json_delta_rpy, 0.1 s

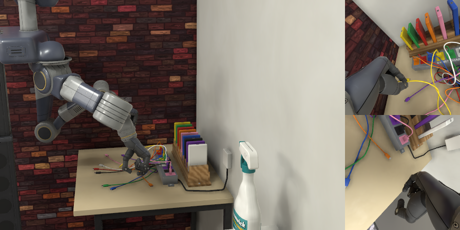R 337 -243 92, -34 -31 -89, 93 0 -36, 10, tips 18 29 106, 18 65 108, 6 43 74, -10 40 66, -21 39 60. L 435 134 145, 8 3 -100, -95 -28 -9, 0, tips 15 -41 125, 17 -51 125, 7 -45 63, -10 -42 56, -22 -41 51. Base. Camera -72 -1752 739, 34 91 -26, 94 -35 -1

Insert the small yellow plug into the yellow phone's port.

{"left": {"position": {"x": -5.7, "y": -6.2, "z": 1.0}, "rotation": {"roll": 0.1, "pitch": -0.2, "yaw": -6.7}}}
